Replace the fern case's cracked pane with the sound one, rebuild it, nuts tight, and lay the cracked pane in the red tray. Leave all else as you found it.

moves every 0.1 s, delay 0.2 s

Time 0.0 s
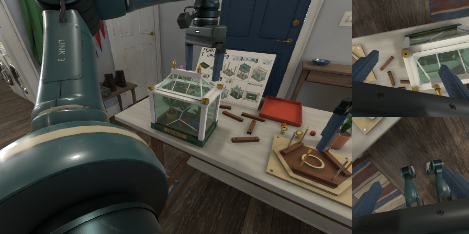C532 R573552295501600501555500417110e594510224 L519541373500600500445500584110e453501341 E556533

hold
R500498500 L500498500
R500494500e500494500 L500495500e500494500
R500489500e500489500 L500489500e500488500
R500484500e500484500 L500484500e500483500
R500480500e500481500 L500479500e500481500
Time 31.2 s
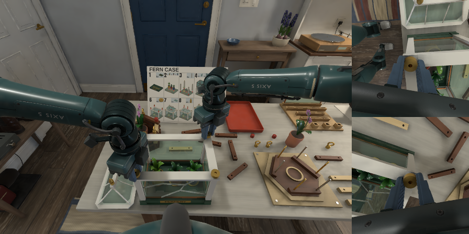C542 R528611351500600500580500560022e587538309 L472612313500600500523500597022e401534302 E500542

L500500500500499500500
hold
hold
R500500500500523500510 L500500500499523500510e502496501
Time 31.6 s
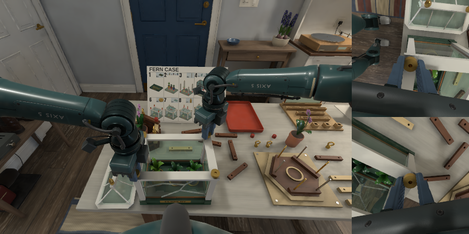C542 R528611351501600500574499567022e587538309 L472612313500600500513500599022e401534302 E500542

R500500500500546500508 L500500500499547500508
R500500500500554500500 L500500500499555499500
R500500500500555500500 L500500500499555499500e500498500
R500500500500555500500 L500500500499555499500
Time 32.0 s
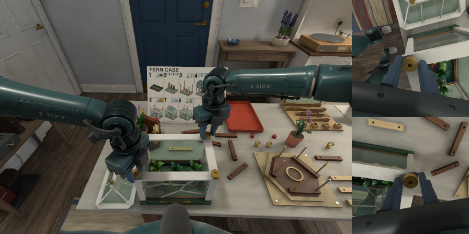C542 R527612351500600500598500519030e587538309 L472612313500600500563500578030e402534302 E500542

R500500500500555499500 L500500500499555500500
R501500500500555499500 L499500500499555500500
R500500501500555500500 L500500500499555499500e501497500
R500500500500555500500e499495500 L500500500499555499500
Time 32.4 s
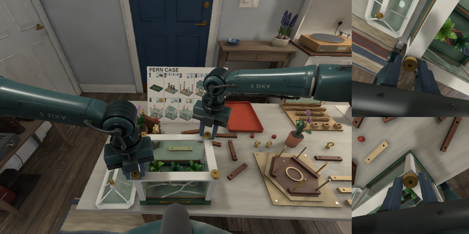C542 R528612351500600500580500440030e587538309 L472612313499600500600501506030e402534302 E500542

R500500500500555499500 L500500500499555499500
R500500500500555499500 L500499500499555499500
R500500500501555499500 L500500500499555499500
R500500500501555499500 L500500500499555499500e501498500
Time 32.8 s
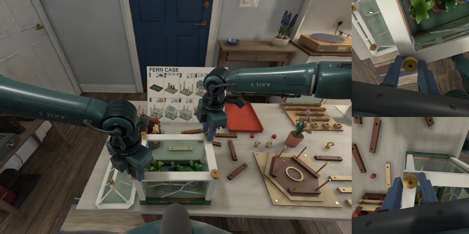C542 R528612351500600500510500400030e586536309 L472612313500600500571500430030e402533302 E500542

R500500500500555500500 L500500500499554499500
R500500500500555500500e498494500 L500500501499555499500
R500500500500555499500 L500500500499555499500
R499499500500555499500 L500499500499555499500e502496500
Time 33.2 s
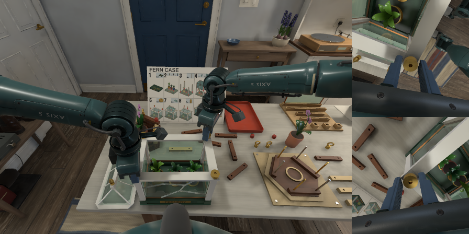C542 R528612351500600500433500426030e586534309 L472612313500600500496500400030e402533302 E500542

R500500500500555500500 L500500500499555500500
R501500500500555499500 L500500501499555500500
R501500500500555499500 L500500500499555499500
R500500500500555499500e497493500 L500500500499555499500
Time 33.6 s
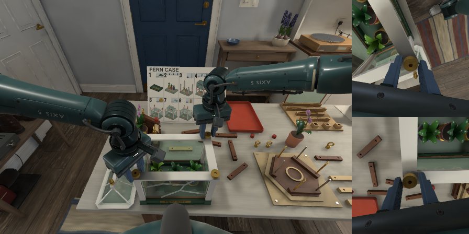C542 R528612351500600500400500500030e585532310 L472612313500600501423500436030e402532302 E500542

R500500500500555499500 L500500500499555499500
R500500500500555499500 L500500500499555499500e501497500
R500500500501555499500 L500500500499555500500
R500500500501555499500 L500500500499555500500
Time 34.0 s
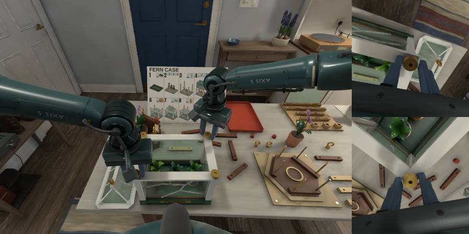C542 R528612351500600500426500567030e584530310 L472612313501600500400501503030e402532302 E500542

R500500500500547500492 L500501500499547500492
R500500500500509500500 L500500500499508500500
R500499500500468500492e501501500 L500500500500467500492e500498499
R500500500500448501500 L500500500501449501500
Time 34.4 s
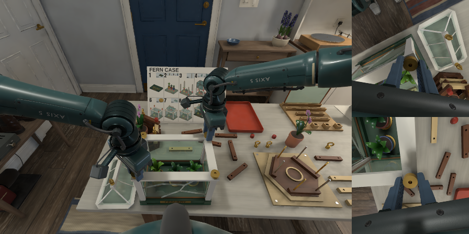C542 R528612351500600500481500598024e583528310 L472612313500600500422500562025e402533302 E500542

R500500500499444501500 L500500500501446501492
R500500500499445501492 L500500500501445501500
R499499500500445501500 L500500500502445501500e500499500
R500499499500445501500 L500500500502445502500
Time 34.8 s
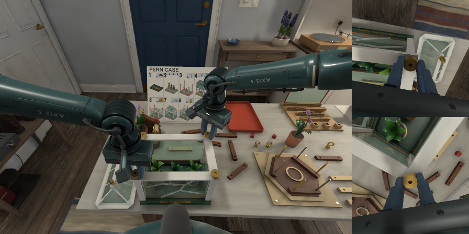C542 R528612351500600500416500554024e584531310 L472612313501600499401501487024e402532302 E500542

R500499499500445501500e503502499 L500500500501445502500
R500500500500445501500 L500500500501445501500
R499500500500445501500 L500500500501444501500e502499501
R500500500500445501500 L500500500501444501500
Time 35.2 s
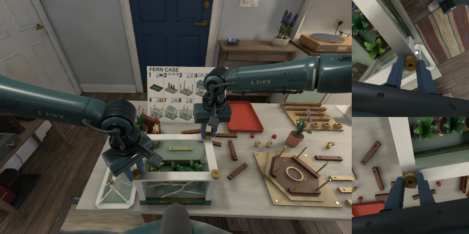C542 R528612351500600500401500484024e585532309 L472612312500600500434501425024e402532302 E500542

R500499499499445501500 L500500500501445501500
R500499499499445501500 L500500501501445501500
R500499500499445501500 L500500501501445501500e500499500
R500500500499445501500 L500500501502445501500
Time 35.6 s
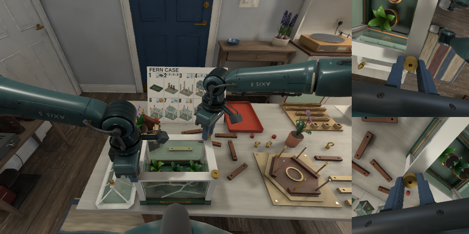C542 R528612351500600500454500411024e586535309 L472612312500600500522500403024e402533302 E500542

R500500500500445501500 L500500501502445501500
R500500500500445501500e501500500 L500500501502445501500e501499500
R500500500499445500500 L500500501502445502500
R500500500500445500500 L500500501501445502500
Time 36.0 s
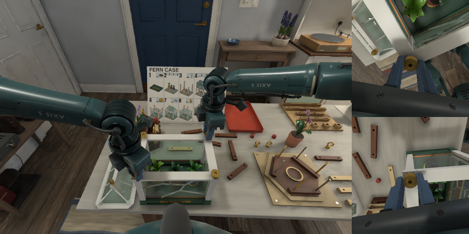C542 R528612351500600500525500403024e587537309 L472612312501600499582499442024e402533302 E500542

R500500500500445501500 L500500501501445502500
R500500500499445501500 L500500501501445502500e502499501
R500500500500445500500 L500500501501445502500
R500500500500445501500 L499500501501445502500
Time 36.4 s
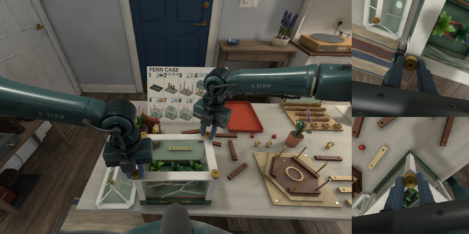C542 R528612351500600500588500453024e587538309 L473612312501600499598500522024e402534302 E500542

R500500500500445501500 L499500501501445502500
R500500501500445501500e499499500 L499500500501445502500e502498501
R500500501500448500500 L500500500501449501500
R500500500500468500500 L500500500501468501500
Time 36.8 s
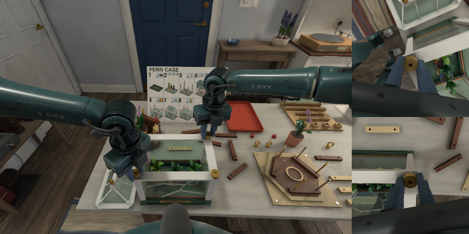C542 R528612351500600500594500534024e587539309 L472612313500600500550500587024e401534302 E500542

R500500500500489500500
L499500500500498500500
hold
hold
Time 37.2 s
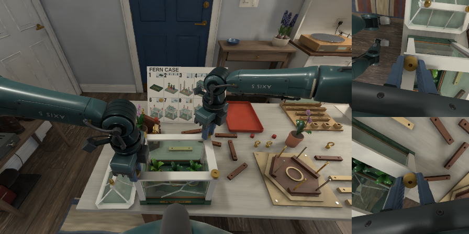C542 R528612351500600500574500567024e587539309 L472612313500600500513500599024e401534302 E500542

R500500501500523500510 L500500500499524500510
R500500501500546500507 L500500500499547500507
R500500500500554500500 L500500500499554499500e500497500
R500500499500555499500 L500500500499555499500
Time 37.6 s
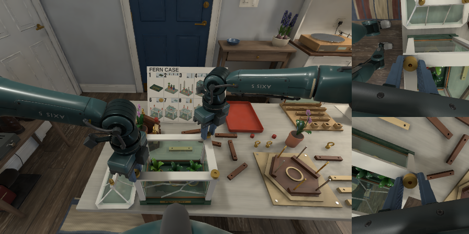C542 R528612351500600500588500548031e587539309 L472612313500600500536500593030e401534302 E500542

R500500500500555499500 L500500500499555499500
R500500500500555500500e499495500 L500500500499555499500e500498500
R500500500500555500500 L500500500499555499500
R500499500500555500500 L500500500499555499500
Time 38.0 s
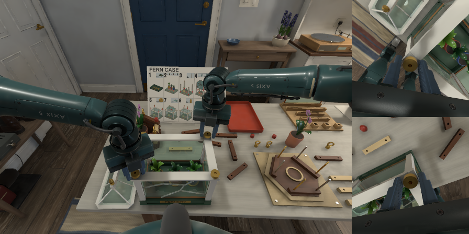C542 R528612351500600500591500458031e587538309 L472612313500600500596500526031e402533302 E500542

R500500500500555499500 L500500500499555499500
R500500500500555499500 L500500500499555499500e501497500
R500500500500555499500 L500500500499555499500
R500500500500555500500e497494501 L500499500499555499500
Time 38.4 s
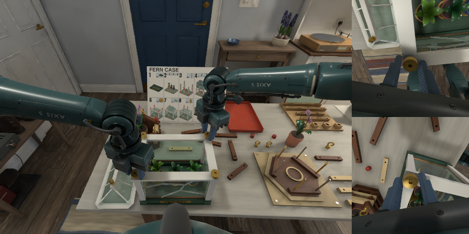C542 R528612351500600500540500408031e587537309 L472612313500600500589500455031e402534302 E500542

R500500500501555500500 L500500500499555499500
R500500500501555499500 L500500500499555499500
R500500500500555499500 L500500500499555499500e501497500
R500500500500555500500 L500500500499555499500
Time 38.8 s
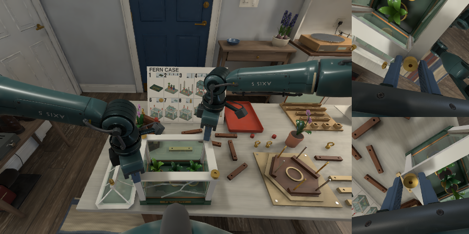C542 R528612351500600500459500409031e586535309 L472612313500600500527500404031e402533302 E500542

R500500500500555500500 L500500500499555499500
R500500500500555499500 L500500500499555499500
R499500500500555499500e496492501 L500500501499555499500e500498499
R500500500500555499500 L500500500499555499500
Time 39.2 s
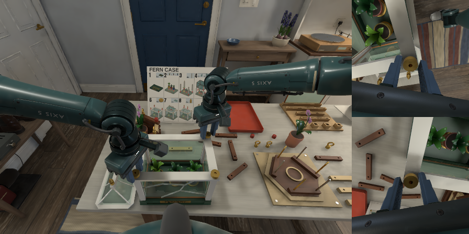C542 R528612351500600500405500469031e586534309 L472612313500600500447500415031e402532302 E500542

R501500500500555499500 L500500500499555499500
R500500500500555500500 L500500500499555499500e501498500
R500500500500555500500 L500500500499554499500
R500500500500555499500 L500500500499555500500
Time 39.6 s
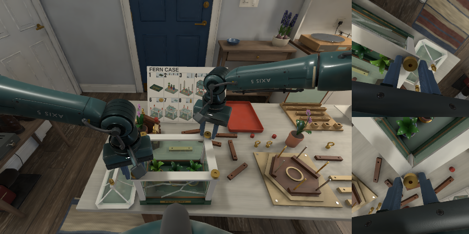C542 R528611351500600500419500559031e584530309 L472612313501600500400501493031e402532302 E500542

R500500500500555499500 L500500500499555500500
R499499500500547499492e495491500 L500500500499547499492e501498500
R500500499500509500500 L500500500500509500500
R500500500500467500500 L500500500501468501500
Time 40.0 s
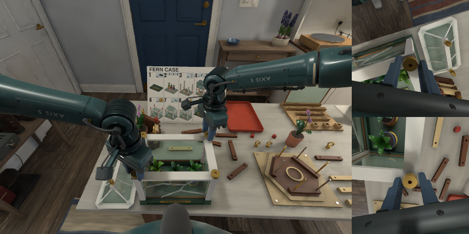C542 R528611351500600500485500599029e582528309 L472612313500600500424500565028e402532302 E500542

R501500500500448500492 L500500500501448501492
R500500500500445501500 L500500500501445500500e498500499
R500500500500445501492 L500500500501445501500
R500500500500445501500 L500500500501445501500
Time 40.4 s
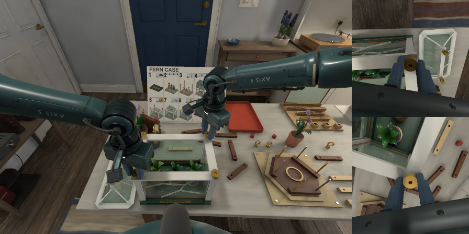C542 R528611351500600500429500570024e584530309 L472612312500600500400500508023e402532302 E500542

R500500500500445501500 L500500501501445501492e500499500
R500500500500445501500 L500500501501445501500
R500500500500445501500 L500500500502445502500
R500500500500445501500e501502500 L500500500502445502500
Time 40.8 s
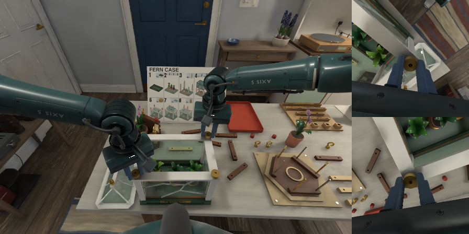C542 R528611351500600500400500495024e585533309 L472612313501600500427500432022e402532302 E500542

R500500500499445501500 L500500500501445501500
R500500500499445501500 L500500500501445501500e499499500
R500500500500445501500 L500500501501445501500
R500500500500445501500 L500500501501445501500
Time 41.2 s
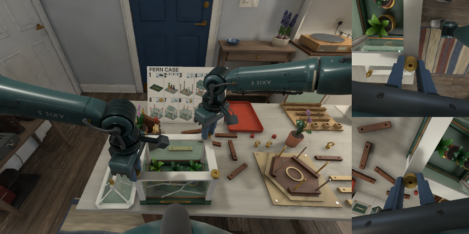C542 R528611351500600500429500429024e585533309 L472612312500600500491500400022e402533302 E500542

R499500500499445501500 L500500500502445501500e500500500
R499500500499445501500 L500500500502445502500
R500500500499445501500 L500500501501445502500e502498501
R500500500499445501500 L500500501501445502500
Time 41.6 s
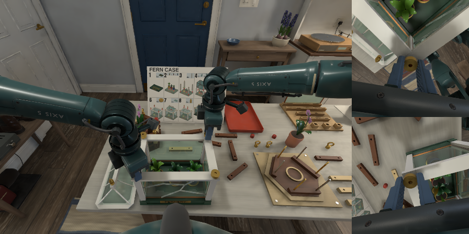C542 R528611351500600500515500401024e586536309 L472612312500600500575500434022e402533302 E500542

R500500500499445501500 L499500501502445502500
R500500500499445501500e500500500 L499500500502445502500
R500500500500445500500 L499500500501445502500
R500500500500445500500 L499500500501445502500e502498501
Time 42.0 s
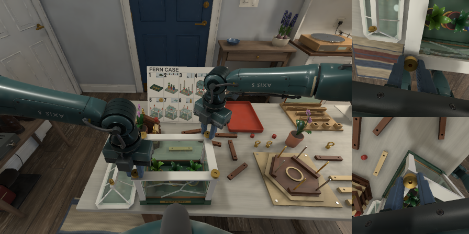C542 R528611351500600500577500436024e587538309 L472612313501600500600499500022e402533302 E500542

R500500500500445501500 L499500500501444502500
R500500500500445501500 L500500500501445502500
R500500500500445500500 L500500500501445502500
R500500500500449500500 L500500500501449502500e501499501
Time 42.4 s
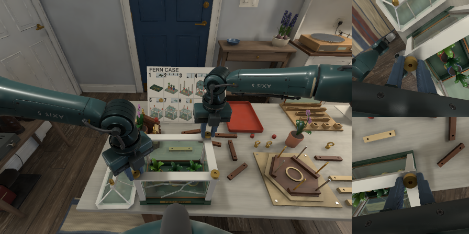C542 R528611351500600500599500514024e587538309 L472612313501600500566500575022e401533302 E500542

R500500500500468501500 L500500500500468501500
R500500500500488500500
L499500500500498500500
hold
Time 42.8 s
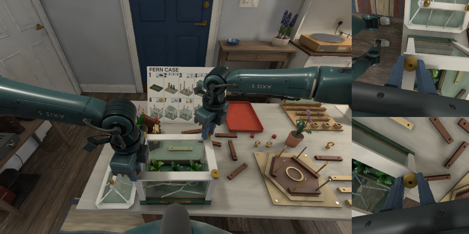C542 R528611351500600501574500567024e588539309 L472612313500600500514500599022e402533302 E500542

L500500500
R500500500499504500510 L500500500500504501510
R500500500500523500507 L500500500499523500508
R500500500500544500500e499496500 L500500500499544499500e501498500
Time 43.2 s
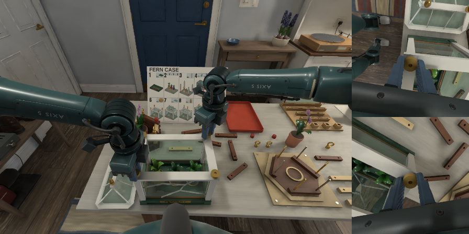C542 R528611351500600500575500566029e587540309 L472612313500600500515500599024e402534302 E500542

R500500500500554500500 L500500500499553499500
R500500500500555500500 L500500500499555500500
R500500500500555499500 L500500500499555499500e500498500
R500500500500555499500 L500500500499555499500
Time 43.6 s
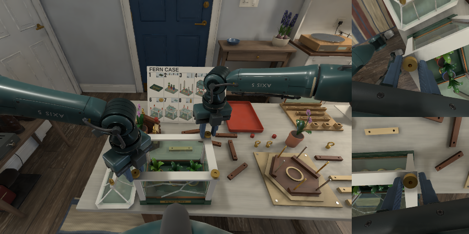C542 R528611351500600500600500498031e587538309 L472612313500600500578501563030e402533302 E500542

R500500500500555499500 L500500500499555499500
R500500500500555500500e499495500 L500500500499555499500
R500500500501555500500 L500500500499555499500e500497500
R500500500500555499500 L500500500499555499500
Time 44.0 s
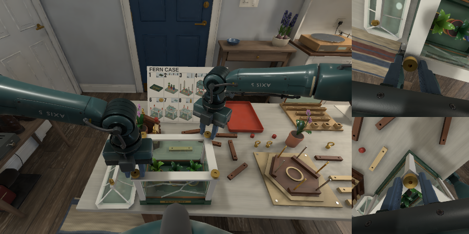C542 R528611351500600500566500425031e587537309 L472612313500600500599500485030e402533302 E500542

R500500500500555499500 L500500500499555499500
R500500500500555500500 L500500500499555499500
R500500500501555500500 L500500500499555499500e501497500
R500500500500555499500 L500500500499555499500
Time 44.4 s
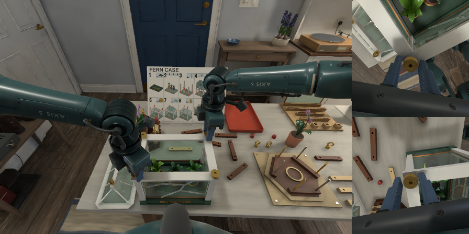C542 R528611351500600500489500401031e586536309 L472612313500600500555500417030e402533302 E500542

R500500499500555499500 L500500500499555499500
R500500500500555499500e497492500 L500500500499555499500
R500500500500555500500 L500500500499555499500e501498500
R500499500500555500500 L500500500499555499500
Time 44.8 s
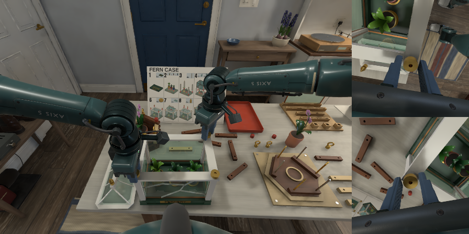C542 R528611351500600500419500442031e585533309 L472612312500600500475500403030e402533302 E500542

R500500500500554499500 L500500500499555499500
R500500500500555499500 L500500500499555499500e501499500
R500500500500555499500 L500500500499554499500
R500500500500555499500 L500500500499555499500
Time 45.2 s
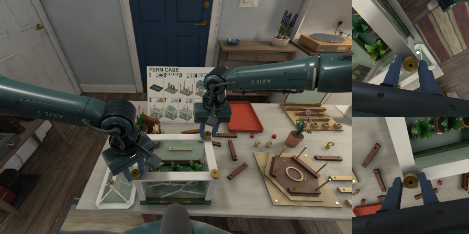C542 R527611351500600500401500510031e585532309 L472612313500600500417500444030e402532302 E500542

R500500500500555499500 L500500500499555500500
R500500500500555499500 L500500501499555500500e502497501
R500500500500555499500 L500500500499555499500
R500500500501547500492 L500500500499547499492
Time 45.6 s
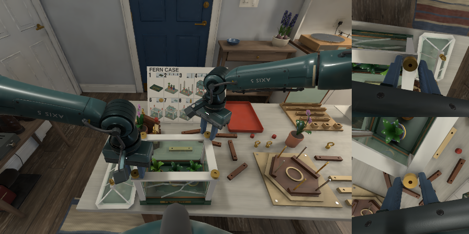C542 R528611351500600500450500587031e583529310 L472612313500600500406500534030e402532302 E500542

R500500500500509500500 L500500500500509500500
R500500500500468500500e500501500 L500500500501468501492e502498501
R500500500500448500492 L500500500501448501500
R500500500500444501500 L500500500501445501500
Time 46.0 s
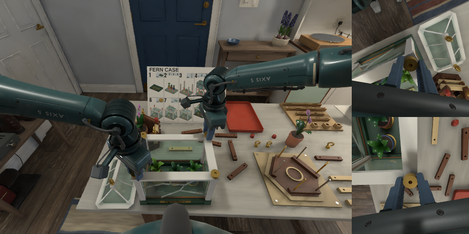C542 R528611351500600500464500593023e583529309 L472612313500600500412500548024e402532302 E500542

R500500500499445501492 L500500500501445501492
R500500500500445500500 L500500500501445501500e500498500
R500500500500445501500 L500500500501445501500
R500500500499445501500 L500500500501445501500
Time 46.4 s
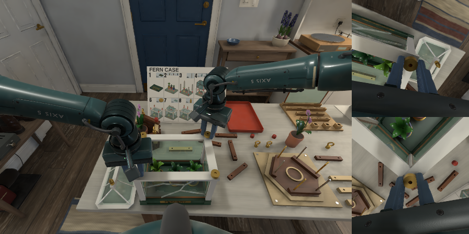C542 R528611351500600500411500545022e584531309 L472612313501600500403501477023e402533302 E500542

R500500500500445501500 L500500500501445501500
R500500500500445501500e502502500 L500500500501445501500e501498500
R500500500499445501500 L500500500501445501500
R500500500499445501500 L500500501501445501500
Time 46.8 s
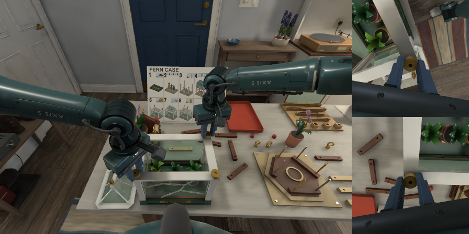C542 R528611351500600500411500455022e585533309 L472612312500600500461500408023e402532302 E500542

R500500500499445501500 L500500501501444501500
R500500500500445501500 L500500500501444501500e500499500
R499500500499445501500 L500500500502445501500
R499500500499445501500 L500500500502446501500
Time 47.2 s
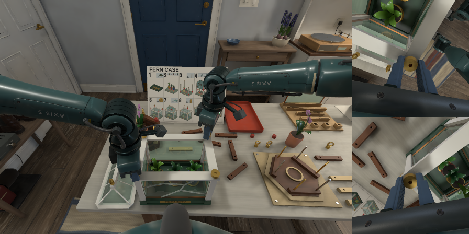C542 R528611351500600501474501404022e586535309 L472612313500600500542500409023e402532302 E500542

R500500500499445501500e502501499 L500500501501445501500
R500500500499445501500 L500500501501445501500
R500500500499445501500 L500500500501445502500e501498501
R500500500499445501500 L500500500501445502500
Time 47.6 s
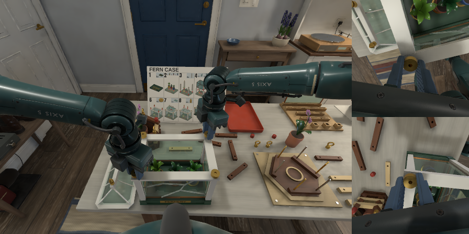C542 R528611351500600501554500416022e587536309 L472612313500600500595500470023e402533302 E500542

R500500500499445501500 L500500500501445501500
R500500500500445500500 L500500500501445501500e500499500
R500500500500445500500 L500500500501445501500
R500500500499445501500 L500500500501445501500
